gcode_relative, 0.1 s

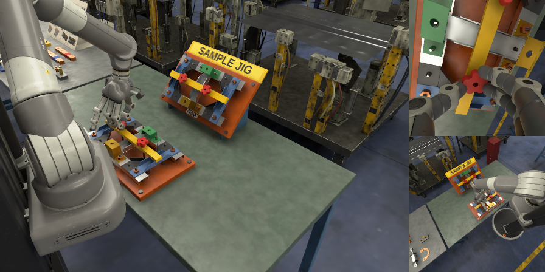R 252 435 121, -20 -5 -98, -82 -54 20, 24, tips 0 -28 175, 30 10 178, 0 19 177, -30 94 177. Base. Camera 105 -615 812, 35 72 -60, 90 -43 1

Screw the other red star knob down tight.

G91 G1 X0.5 Y1.0 Z0.0 A-0.2 B0.2 C-4.0 S9.2
M100 (index) 0.0 -1.0 -0.7
M100 (middle) 0.0 0.9 1.2
